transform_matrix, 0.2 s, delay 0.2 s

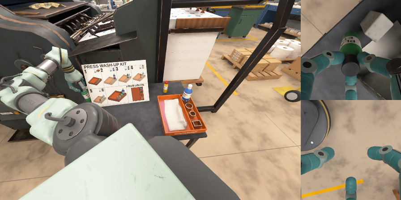R 302 -352 202, 0 -1 -100, 8 -100 1, 55, tips 0 -35 146, 31 18 146, -31 18 146. L 62 773 121, 0 0 -100, 71 70 0, 22, tips 0 19 147, 17 -10 147, -16 -9 148. Base. Head 49 48. Camera 74 60 600, 44 50 -74, 75 -66 0
right matrix: 0.997 0.083 0.004 0.302 0.083 -0.996 -0.015 -0.352 0.002 0.015 -1.000 0.202; gripper: 0.055; thumb: 0.000 -0.035 0.146; index: 0.031 0.018 0.146; middle: -0.031 0.018 0.146
left matrix: -0.702 0.712 -0.001 0.062 0.712 0.702 0.000 0.773 0.001 0.000 -1.000 0.121; gripper: 0.022; thumb: 0.000 0.019 0.147; index: 0.017 -0.010 0.147; middle: -0.016 -0.009 0.148
base: 0.000 0.000 0.000
head: 0.853 0.839

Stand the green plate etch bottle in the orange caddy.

right matrix: 0.997 0.083 0.005 0.302 0.083 -0.996 -0.015 -0.352 0.004 0.015 -1.000 0.203; thumb: 0.000 -0.036 0.146; index: 0.032 0.018 0.146
left matrix: -0.702 0.712 -0.001 0.061 0.712 0.702 0.001 0.773 0.001 0.000 -1.000 0.121; gripper: 0.004; thumb: 0.000 -0.005 0.133; index: -0.011 0.006 0.128; middle: 0.014 0.007 0.126
